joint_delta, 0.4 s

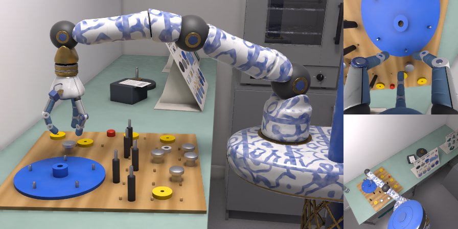R joints -23 59 -17 40 15 82 42, 667 185 123, 1 1 -100, 86 -51 0, 58, tips 0 -37 147, 32 19 146, -32 18 147. Torso joints 583. Base. Camera 263 1231 530, 11 -94 -32, -99 -12 2

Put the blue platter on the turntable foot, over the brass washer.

R500500500500500500500499t500500500i500500500m500500500 B499550500
